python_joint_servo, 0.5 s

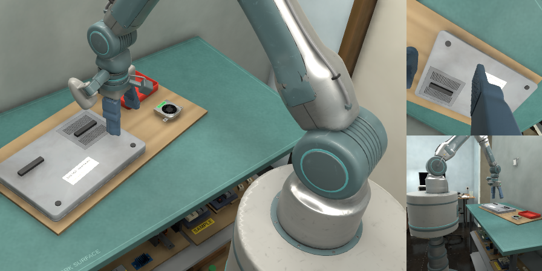R joints -13 37 112 0 32 -12, 521 116 943, -1 0 -100, -44 90 0, 77. Torso joints 264. Base. Camera -283 661 1818, 51 -53 -67, -66 -75 9
arm.servo_j([-0.233, 0.641, 1.953, -0.005, 0.552, -0.213])
arm.gripper.move(0.077)
torso.move(0.264)
base.move(0.000, 0.000, 0.000)

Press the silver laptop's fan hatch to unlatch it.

arm.servo_j([-0.246, 0.863, 1.581, 0.004, 0.701, -1.180])
